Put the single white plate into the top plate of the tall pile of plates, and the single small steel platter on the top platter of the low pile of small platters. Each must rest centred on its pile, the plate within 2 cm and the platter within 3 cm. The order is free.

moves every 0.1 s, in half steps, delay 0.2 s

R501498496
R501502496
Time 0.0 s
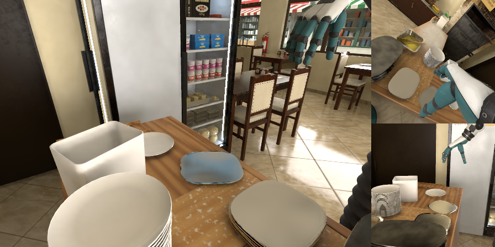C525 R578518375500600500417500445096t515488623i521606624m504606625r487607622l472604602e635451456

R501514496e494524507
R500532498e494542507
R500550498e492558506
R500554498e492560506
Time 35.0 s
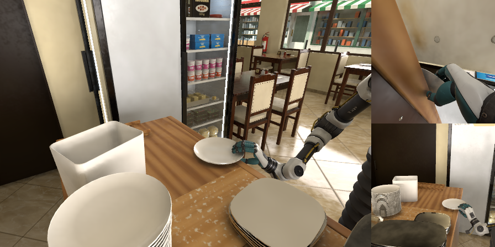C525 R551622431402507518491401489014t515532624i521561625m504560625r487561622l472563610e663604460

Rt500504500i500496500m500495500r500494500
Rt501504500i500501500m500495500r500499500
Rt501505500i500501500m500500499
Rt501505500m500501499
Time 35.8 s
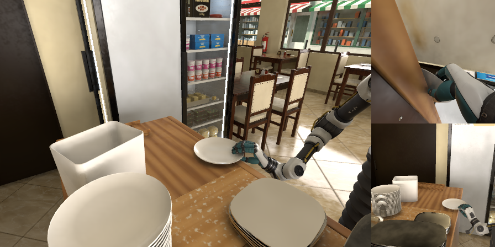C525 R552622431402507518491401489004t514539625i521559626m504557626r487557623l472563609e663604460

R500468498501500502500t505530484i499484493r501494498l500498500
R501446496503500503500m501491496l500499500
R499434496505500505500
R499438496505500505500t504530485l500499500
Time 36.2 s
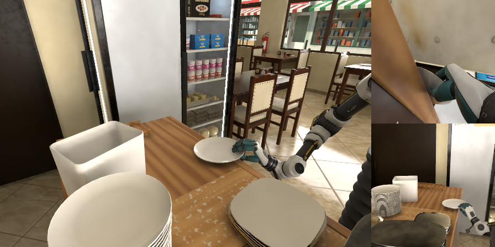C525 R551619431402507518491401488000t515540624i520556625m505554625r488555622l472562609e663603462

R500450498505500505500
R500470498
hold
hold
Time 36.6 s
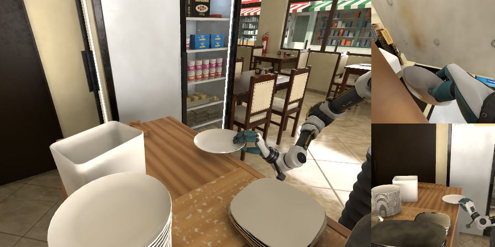C525 R551608431402504518493401485000t515540624i520556624m505554625r488554622l472561609e657593471

hold
hold
hold
R502494499
hold
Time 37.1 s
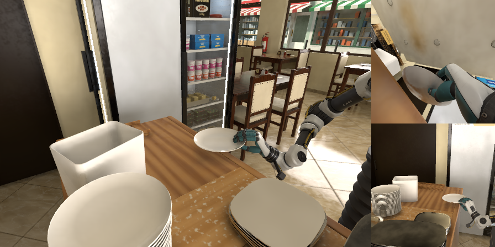C525 R551608431402504518493401485000t515540624i520556624m505554625r488554622l472561609e657594471

hold
hold
R499486489501494502500
R497474479501488504500t503530485i500486494l501499500
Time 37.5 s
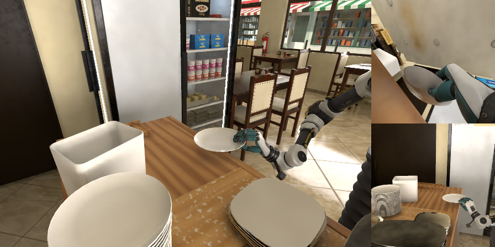C525 R551608431402504518493401485000t515540624i520556624m505554625r488554622l472561609e657593472

R489460462501478504500
R479454452501472504500
R464444439501466504500
R450440434500462506500
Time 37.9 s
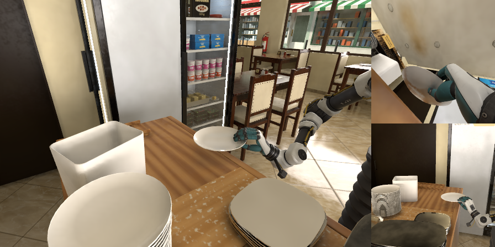C525 R550603426400502508496401484000t515540624i521556624m505554625r488554622l473561609e653589475

R441434430500460508500
R437434431502460509500
R437432431501460511500
R438432433501460511500
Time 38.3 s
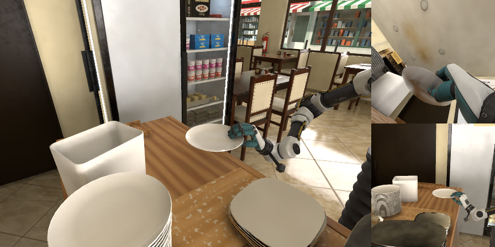C525 R540592413402499483504401484000t515540624i521556624m505554625r488554622l473561609e641586474

R442436436502464509500
R446442437503468505500
R448456442503474503500
R451464447501480502500t502530485i499487495m500493497l499499500
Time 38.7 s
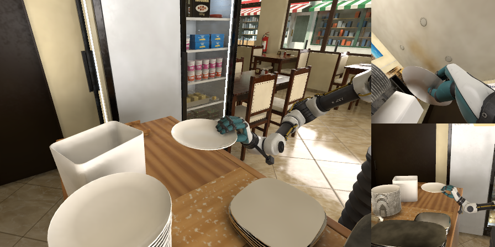C525 R528580399409494458513402485000t515540624i521556624m505554625r488554622l473561609e633593464

R451472449500486500500
R451476447500490498500
R448480442500492498500l500498500
R446480437499494498500
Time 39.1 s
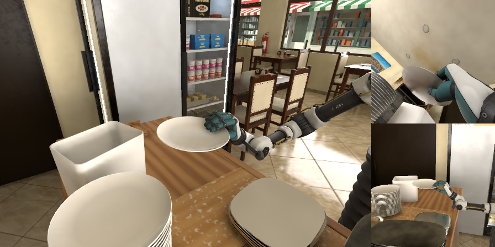C525 R519574390415495447515402485000t515540624i521556625m504554625r488554622l472561609e627601452

R442478426497492497500
R443474416499490496500l501497499
R445470406499486496500
R448468401501484494500
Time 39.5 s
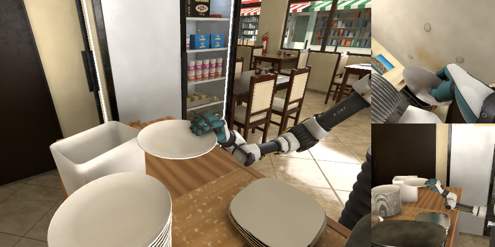C525 R507571378418497443513402485000t515540624i521557625m504554625r488554622l472560609e618605431

R453464398502482492500
R459464399504480491500
R467468409506478491500
R472478421509478490500
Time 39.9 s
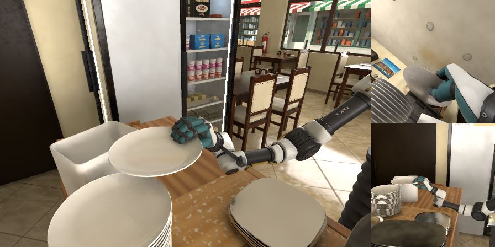C525 R496566358424502435510402485000t515540624i521557625m504554625r488553622l473559609e605598410

R483498444511484488500
R490516467514492487500
R496528483513498489500
R499524489510500492500
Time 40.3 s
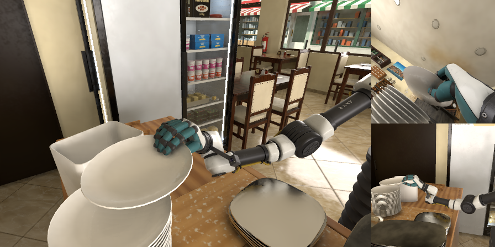C525 R489564342434513426504402479000t515540624i521557625m504554625r488553622l473559609e594584397

R503514495505500495500
hold
hold
hold
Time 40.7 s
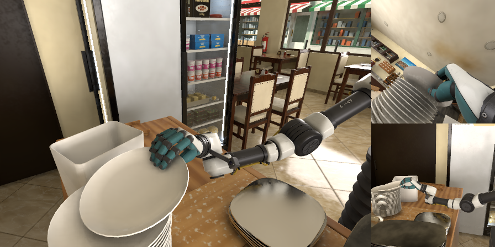C525 R488570340435522427498404473000t515540624i521557625m504554625r488553622l473559609e594584397

hold
hold
hold
R508492500498500501500
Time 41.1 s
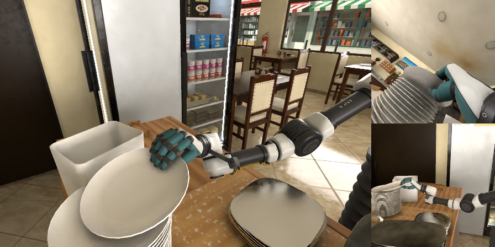C525 R488570340435522427498404473000t515540624i521557625m504554625r488553622l473559609e594584397

hold
R508492500
hold
hold
hold
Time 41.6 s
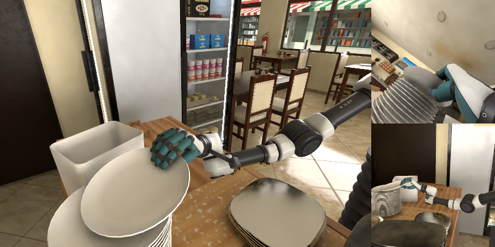C525 R489569340435522427498404473000t515540624i521557625m504554625r488553622l473559609e595584397

R506498501
R506502501
R506506501t501530485m500493496
R504506499
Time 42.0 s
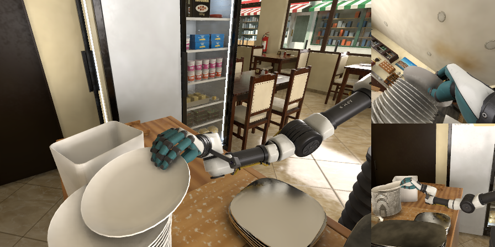C525 R489570340435522427498404473000t515540624i521557625m504554625r488553622l473559609e595585397

R504506499
R504506499
R504508501
R504494501
